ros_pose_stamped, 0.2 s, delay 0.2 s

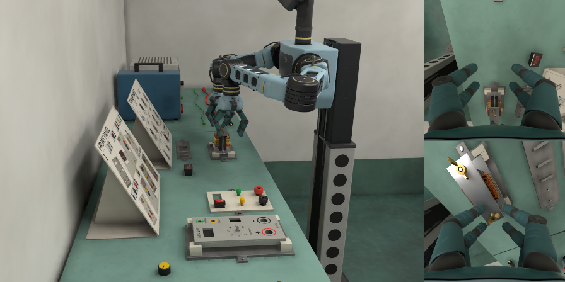R 368 -39 115, 1 -1 -100, 88 -48 1, 28, tips 19 -22 131, 19 22 131, -19 22 131, -19 -22 131. L 363 236 161, 0 0 -100, 100 -1 0, 55, tips 19 36 131, 19 -35 131, -19 -35 131, -19 36 131. Base. Camera 581 1778 635, -9 -95 -31, -100 10 1
right_pose: {position: {x: 0.3680, y: -0.0388, z: 0.1154}, orientation: {x: 0.861, y: 0.509, z: 0.002, w: 0.005}}
right_gripper: {position: 0.0277}
right_thumb: {thumb_x: 0.0188, thumb_y: -0.0222, thumb_z: 0.1312}
right_index: {index_x: 0.0186, index_y: 0.0216, index_z: 0.1314}
right_middle: {middle_x: -0.0186, middle_y: 0.0222, middle_z: 0.1312}
right_ring: {ring_x: -0.0186, ring_y: -0.0223, ring_z: 0.1310}
left_pose: {position: {x: 0.3633, y: 0.2358, z: 0.1612}, orientation: {x: 0.709, y: 0.705, z: 0.001, w: 0.001}}
left_gripper: {position: 0.0553}
left_thumb: {thumb_x: 0.0186, thumb_y: 0.0360, thumb_z: 0.1305}
left_index: {index_x: 0.0186, index_y: -0.0354, index_z: 0.1309}
left_middle: {middle_x: -0.0186, middle_y: -0.0353, middle_z: 0.1307}
left_ring: {ring_x: -0.0186, ring_y: 0.0358, ring_z: 0.1310}
base: {forward: 0.0000, left: 0.0000, turn_left: 0.000}

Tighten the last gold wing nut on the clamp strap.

right_pose: {position: {x: 0.3653, y: -0.0376, z: 0.1155}, orientation: {x: 0.573, y: 0.819, z: 0.001, w: 0.004}}
right_index: {index_x: 0.0186, index_y: 0.0217, index_z: 0.1314}
right_middle: {middle_x: -0.0186, middle_y: 0.0221, middle_z: 0.1312}
right_ring: {ring_x: -0.0186, ring_y: -0.0229, ring_z: 0.1311}
left_pose: {position: {x: 0.3632, y: 0.2358, z: 0.1611}, orientation: {x: 0.709, y: 0.705, z: 0.001, w: 0.001}}
left_gripper: {position: 0.0560}
left_thumb: {thumb_x: 0.0186, thumb_y: 0.0362, thumb_z: 0.1305}
left_index: {index_x: 0.0186, index_y: -0.0358, index_z: 0.1310}
left_middle: {middle_x: -0.0186, middle_y: -0.0356, middle_z: 0.1307}
left_ring: {ring_x: -0.0186, ring_y: 0.0364, ring_z: 0.1310}
base: {forward: 0.0000, left: -0.0002, turn_left: 0.000}
